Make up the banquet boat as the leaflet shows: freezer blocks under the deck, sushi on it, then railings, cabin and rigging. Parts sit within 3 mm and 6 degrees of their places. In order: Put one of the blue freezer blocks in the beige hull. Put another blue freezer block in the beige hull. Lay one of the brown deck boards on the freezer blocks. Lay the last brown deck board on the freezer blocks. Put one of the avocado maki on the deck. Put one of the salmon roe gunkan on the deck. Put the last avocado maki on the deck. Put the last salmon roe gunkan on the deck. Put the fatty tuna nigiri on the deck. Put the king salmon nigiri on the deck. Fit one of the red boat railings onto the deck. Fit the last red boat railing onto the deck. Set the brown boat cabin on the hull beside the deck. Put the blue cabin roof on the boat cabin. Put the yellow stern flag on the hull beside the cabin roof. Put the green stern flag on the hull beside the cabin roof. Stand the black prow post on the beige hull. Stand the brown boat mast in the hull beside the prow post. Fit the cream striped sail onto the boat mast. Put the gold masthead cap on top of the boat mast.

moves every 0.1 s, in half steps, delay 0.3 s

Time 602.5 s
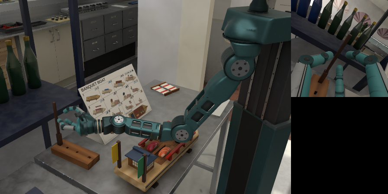C527 R417658503412501547547500588036t500474652i523513653m478513652e542657483

R491500505
R483500510
R477500516
R473500518499498498500
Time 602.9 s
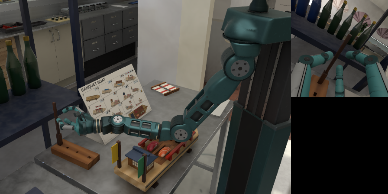C527 R416658503412501547547500588036t500474652i523513653m478513652e541656483

R471500517
R472500516
R476500511
R482500506
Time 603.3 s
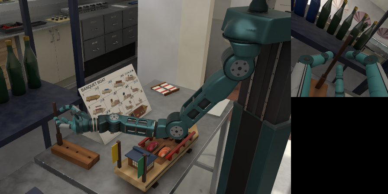C527 R412658506412501547547500588036t500474652i523513653m478513652e536653485

R488500500
R493500500
hold
hold
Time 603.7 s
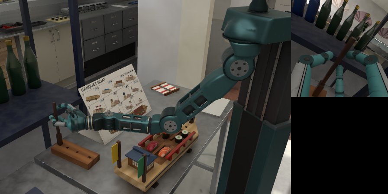C527 R406658508412501547547500588036t500474652i523513653m478513652e530649487

hold
R501496497501502502500
R503490494499506503500
hold
hold
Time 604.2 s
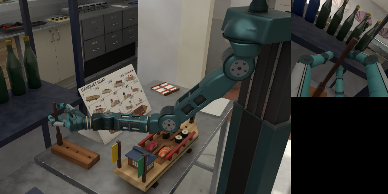C527 R405658508411501547547500589036t500474652i523513653m478513652e529648487

hold
hold
hold
Rt500502501
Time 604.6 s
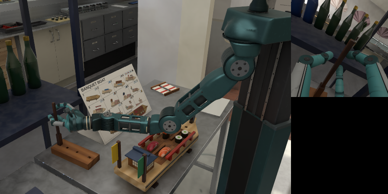C527 R406657508413500549549501587036t500474652i523513653m478513652e530648486

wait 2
Rt500502501
Rt500502500
Rt500502500
Rt500502500
Rt500502500
Rt500502500
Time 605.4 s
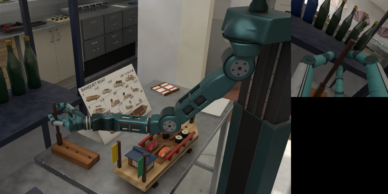C527 R406657508413501549549501587034t500477654i523513653m478513652e530648486

Rt500502500
Rt500502500
Rt500502500
Rt500502500
Rt500502500
Rt500502500
Rt500502500
Rt500502500
Rt500502500
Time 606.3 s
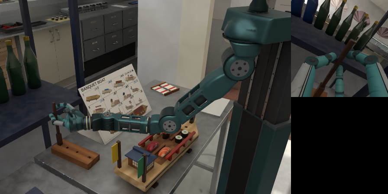C527 R406657508413500549549501587030t500482654i523513653m478513652e530648486

Rt500502500
Rt500502500
Rt500502500
Rt500502500
Rt500503500
Rt500503500
Rt500504499
Rt500505498
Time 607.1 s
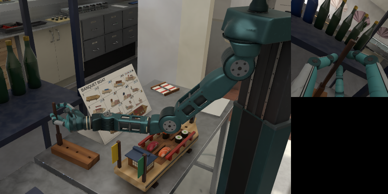C527 R406657508413500549549501587027t500487654i523513653m478513652e530648486

Rt500506498
Rt500506497
Rt500506497
Rt500506497i499500500
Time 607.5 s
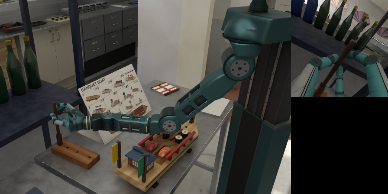C527 R406657508413500549549501587026t500489654i523513653m477513652e530648486

Rt500506497
hold
R500498500
hold
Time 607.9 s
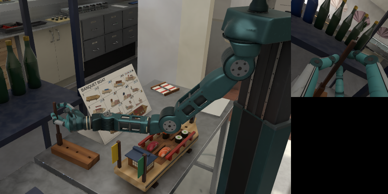C527 R406657508413500549549501587026t500490653i523513653m477513652e530648486

R502494499
R502490499
R500484500
R500480500
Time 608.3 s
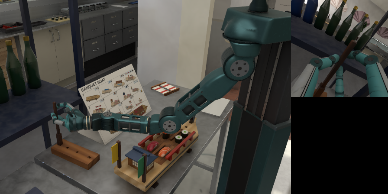C527 R406657508413500549549501587026t500491653i523513653m477513653e530648486

R500478500
R500478500
R500478500
R500480500
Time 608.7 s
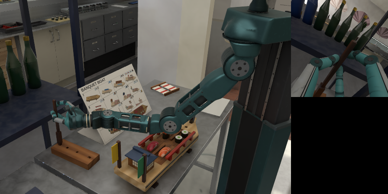C527 R406654508413500549549501587026t500491653i523514653m477513653e530649486

R500488500
hold
hold
R500490500
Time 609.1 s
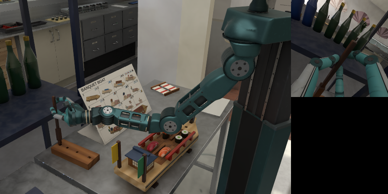C527 R406649508413501549549501587026t500491653i523514653m477513653e530649486

R503482501
R514472501500494496500
R531468505500490488500
R553464511503492477500
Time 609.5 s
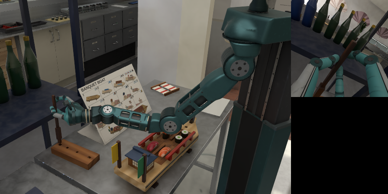C527 R406648508413501549549501587026t500491653i523514653m477513653e530649486

R575466514508496465500
R594470515514508457500
R607472514517522453500
R614472510517538458500
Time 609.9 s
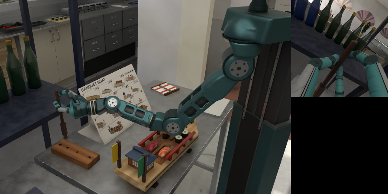C527 R412641508411508544544496590026t500491653i523514653m477513653e535652487

R622474508517548462500
R625476504513552470500
R626478502510554478500
R625480500509556483500
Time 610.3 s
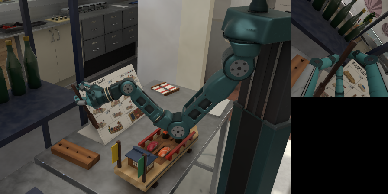C527 R435636512424529558551471581026t500491653i523514653m477513653e539655485

R625480500507556489500
R625482500507556496500
R626486502505558501500
R625490504507558508500
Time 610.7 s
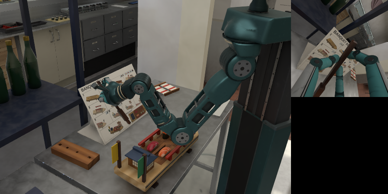C527 R464631514458534584571455554026t500491653i524514653m477513653e540656476

R623494510509556511500
R621496518512556514500
R621500525518556515500
R618506533525554516500
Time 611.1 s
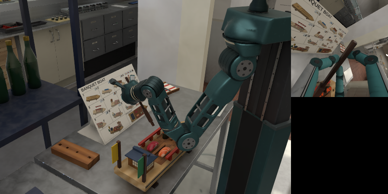C527 R493628515496531595587455518026t500491653i524514653m477513653e545658470

R618510541530552513500
R618514545535548512500
R615518547538544513500
R606524548536536514500
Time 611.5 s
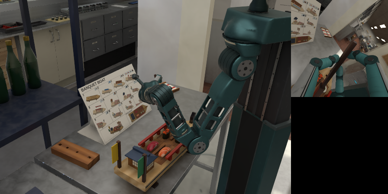C527 R521628521532521592591467476026t500491653i524514653m477513653e556663472

R589530543532526516500
R559532531521516513500
R531530517511506507500
R510524506506502503500
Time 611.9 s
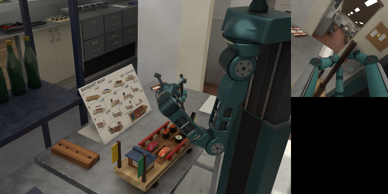C527 R547631530560505580580487441026t500491653i524514653m477513653e578668478

R501514502
R498506501
hold
hold
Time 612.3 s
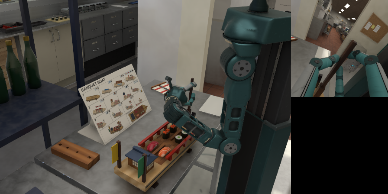C527 R556637535566500575575500434026t500491653i524514653m477513653e590668478

hold
hold
hold
R499500503
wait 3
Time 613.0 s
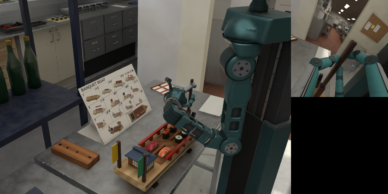C527 R556638535566500575575500434026t500491653i524514653m477513653e590668478

R498502501
R498504504497500499500
R497506506497502499500
R499508505
R499510503
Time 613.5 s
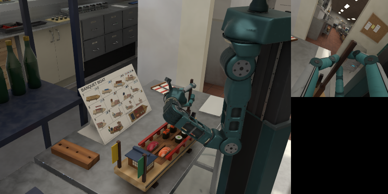C527 R556638535566500575575500434026t500491653i524514653m477513653e590668478

R500510500
R502508499
R500506500
R500508500
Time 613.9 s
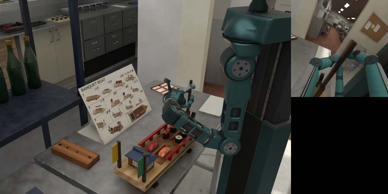C527 R556640536566501575575499434026t500491653i524514653m477513653e590668478

R500508500
R500510500
R500510500
R500510500
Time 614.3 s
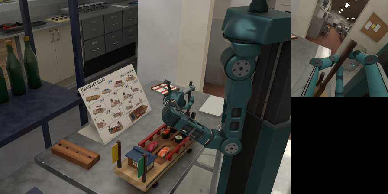C527 R556642536566501575575499434026t500491653i524514653m477513653e591668478

R500510500
R500510500
R500510500
R500510500
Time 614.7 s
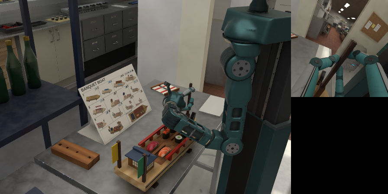C527 R556644536566501575575499434026t500491653i524514653m477513653e592668478

R500510500
R500508500
R500506500
hold
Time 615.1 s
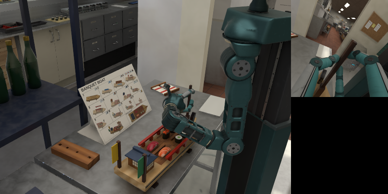C527 R556646536566501575575499434026t500491653i524514653m477513653e593668478

hold
Rt500505498
Rt500502499
Rt500499500i501500500m499500500
Rt500499500i501501500m499501500
Rt500498500i502501500m498501500
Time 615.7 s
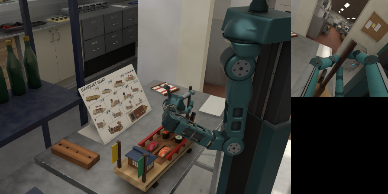C527 R556648536566501575575499434026t500491653i524514653m477513653e593668478

Ri503502500m497502500
Rt500495500i504503500m495503500
Rt500485500i508505500m492505500
Rt500478500i511507500m488507500
Rt500480500i511506500m489506500
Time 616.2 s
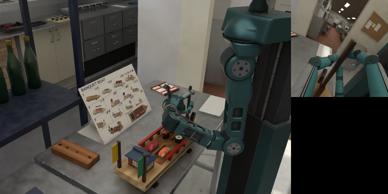C527 R556648536566501575575499434030t500488653i525515653m475514653e593668478

Rt500487499i506503499m494504499
Ri501501499m499501499
Ri498499500m502499500
Ri497498500m503498500
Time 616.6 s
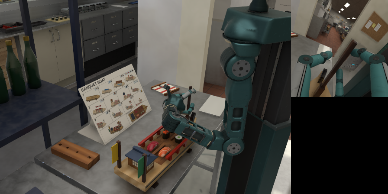C527 R556648536566501575575499434060t500468653i535520653m464521653e593668478

Ri496498500m504498500
Ri496498500m504498500
hold
Rt500497500i501501500m499501500
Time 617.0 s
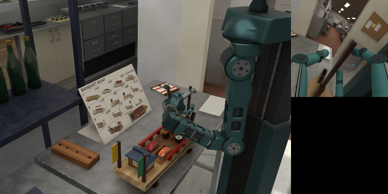C527 R556648536566501575575499434063t500462652i536521653m464521652e593668478

R497500495t500491500i507504500m493504500
R491500489t500486500i512507500m488507500
R480498477t500483500i515509500m485509500
R469498467t500482500i516509500m484509500
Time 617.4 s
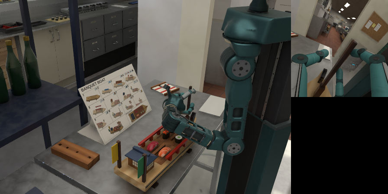C527 R556648536566501575575499434061t500461652i533519653m466519652e593668478

R456496463498502504500t500482500i517510500m484509500
R442492467495502507500t500481500i517510500m484509500
R429484481491504512500t500485500i517510499m484510500
R417478497486506515500t500484500i515509499m484509500
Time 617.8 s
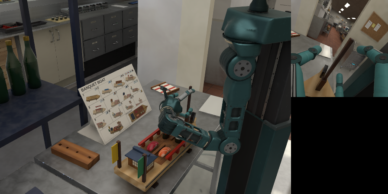C527 R551647530566501575575499434100t500441653i550529653m450529653e589668478

R408470512481504520500t500491500
R404466521475502521500t500494500i505503500
R400462527471500521500t500496500
R397458534468496521500t500498500
